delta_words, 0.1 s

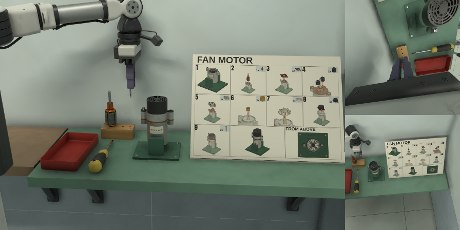R -123 297 1090, 0 100 -1, -7 -1 -100, 8. Camera 472, 0 34 94, 100 0 0

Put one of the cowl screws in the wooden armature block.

R left 5 down 50 away 4 tipaway 0 close 2
